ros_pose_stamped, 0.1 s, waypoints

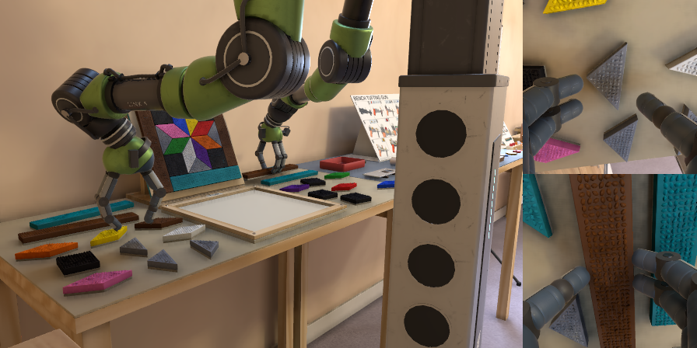R 517 -514 32, 0 0 -100, -97 22 0, 34, tips 0 -25 145, 12 26 147, -12 26 147. L 401 192 59, 0 0 -100, -47 -88 0, 44, tips 0 31 145, 12 -30 147, -12 -30 147. Base. Camera -226 751 303, 51 -84 -20, -85 -52 0
right_pose: {position: {x: 0.5175, y: -0.5138, z: 0.0320}, orientation: {x: -0.623, y: 0.782, z: 0.000, w: 0.001}}
right_gripper: {position: 0.0342}
right_thumb: {thumb_x: 0.0000, thumb_y: -0.0254, thumb_z: 0.1450}
right_index: {index_x: 0.0115, index_y: 0.0259, index_z: 0.1465}
right_middle: {middle_x: -0.0115, middle_y: 0.0259, middle_z: 0.1466}
left_pose: {position: {x: 0.4005, y: 0.1915, z: 0.0592}, orientation: {x: -0.970, y: 0.243, z: 0.000, w: 0.002}}
left_gripper: {position: 0.0442}
left_thumb: {thumb_x: 0.0000, thumb_y: 0.0312, thumb_z: 0.1454}
left_index: {index_x: 0.0115, index_y: -0.0301, index_z: 0.1468}
left_middle: {middle_x: -0.0115, middle_y: -0.0301, middle_z: 0.1468}
base: {forward: 0.0000, left: 0.0000, turn_left: 0.000}

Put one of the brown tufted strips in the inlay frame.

right_pose: {position: {x: 0.4643, y: -0.4879, z: 0.0597}, orientation: {x: -0.760, y: 0.650, z: 0.000, w: 0.000}}
right_gripper: {position: 0.0198}
right_thumb: {thumb_x: 0.0000, thumb_y: -0.0162, thumb_z: 0.1427}
right_index: {index_x: 0.0115, index_y: 0.0169, index_z: 0.1445}
right_middle: {middle_x: -0.0115, middle_y: 0.0181, middle_z: 0.1448}
left_pose: {position: {x: 0.4001, y: 0.1914, z: 0.0598}, orientation: {x: -0.970, y: 0.243, z: 0.000, w: 0.002}}
left_gripper: {position: 0.0440}
left_thumb: {thumb_x: 0.0000, thumb_y: 0.0314, thumb_z: 0.1459}
left_index: {index_x: 0.0115, index_y: -0.0305, index_z: 0.1468}
left_middle: {middle_x: -0.0115, middle_y: -0.0305, middle_z: 0.1468}
base: {forward: -0.0004, left: 0.0002, turn_left: 0.000}
